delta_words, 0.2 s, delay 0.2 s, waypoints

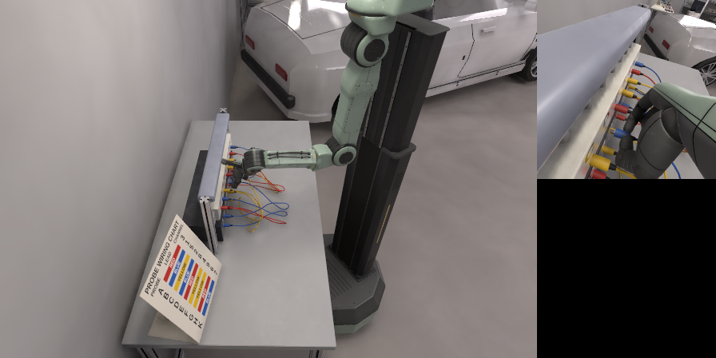R -157 1009 1054, -38 92 -6, 6 9 99, 0, tips 22 41 128, 25 67 131, 8 55 75, -14 52 67. Base. Camera 1977, -1 68 73, 100 1 0

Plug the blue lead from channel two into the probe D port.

R left 10 tipright 1 open 1t501507497i501491495m500500500r500500500 B500500500
